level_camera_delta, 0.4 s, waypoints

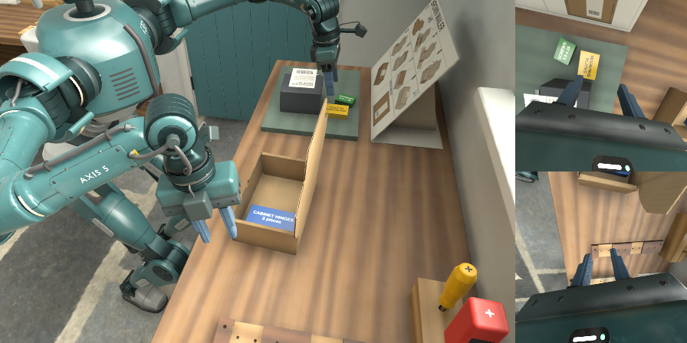R -80 477 367, 18 98 -4, 98 -17 5, 33. L 187 543 916, 20 98 -6, -27 0 -96, 64. Base. Camera 1430, -2 69 73, 100 4 0

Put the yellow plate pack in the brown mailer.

R500501500 L526527528501499500500 B500500500
